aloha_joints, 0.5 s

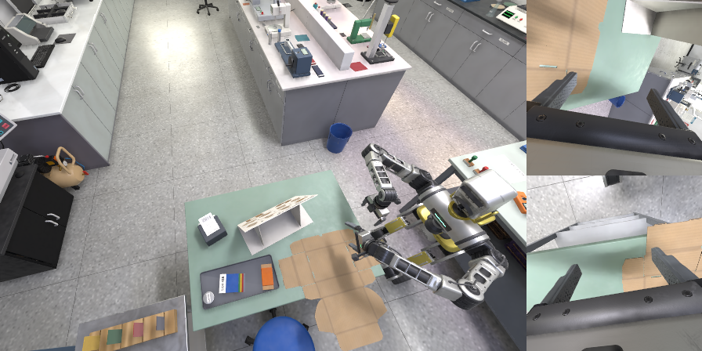R joints 113 44 -90 113 -69 98 -110, 372 -154 137, 0 0 -100, 0 100 0, 110. L joints 110 14 -106 69 -39 50 43, 539 -87 155, 8 -71 -70, 1 -70 72, 110. Torso joints 236. Base. Camera 1051 132 1241, -17 -53 -83, -95 32 -1
[1.918, 0.244, -1.844, 1.199, -0.678, 0.878, 0.752, 1.00, 1.968, 0.771, -1.569, 1.973, -1.197, 1.712, -1.912, 1.00, 0.236, 0.000, 0.000, 0.000]

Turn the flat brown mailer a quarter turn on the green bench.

[1.895, 0.195, -1.811, 1.158, -1.140, 1.140, 0.874, 1.00, 1.968, 0.771, -1.569, 1.974, -1.197, 1.712, -1.912, 1.00, 0.237, 0.000, 0.000, 0.000]
